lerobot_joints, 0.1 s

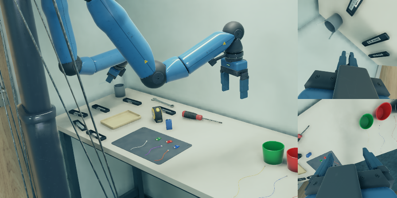R joints 12 21 94 0 -115 -12, 541 -310 1061, 0 0 -100, 0 -100 0, 94. L joints 18 -2 92 -44 -86 -62, 371 473 948, -15 68 -71, -75 -55 -37, 12. Torso joints 845. Base. Camera -414 -1485 1654, 42 83 -37, 87 -48 -9
{"right_j1.pos": 11.5, "right_j2.pos": 21.4, "right_j3.pos": 93.5, "right_j4.pos": 0.0, "right_j5.pos": -114.9, "right_j6.pos": -11.5, "right_grip.pos": 100, "left_j1.pos": 18.0, "left_j2.pos": -2.3, "left_j3.pos": 92.3, "left_j4.pos": -44.2, "left_j5.pos": -85.8, "left_j6.pos": -61.8, "left_grip.pos": 13, "t1.pos": 845.0, "forward.pos": 0.0, "left.pos": 0.0, "turn_left.pos": 0.0}

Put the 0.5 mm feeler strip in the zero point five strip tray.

{"right_j1.pos": 11.5, "right_j2.pos": 21.4, "right_j3.pos": 93.5, "right_j4.pos": 0.0, "right_j5.pos": -114.9, "right_j6.pos": -11.5, "right_grip.pos": 100, "left_j1.pos": 14.1, "left_j2.pos": -2.7, "left_j3.pos": 84.1, "left_j4.pos": -48.1, "left_j5.pos": -84.3, "left_j6.pos": -68.7, "left_grip.pos": 8, "t1.pos": 845.0, "forward.pos": 0.0, "left.pos": 0.0, "turn_left.pos": 0.0}
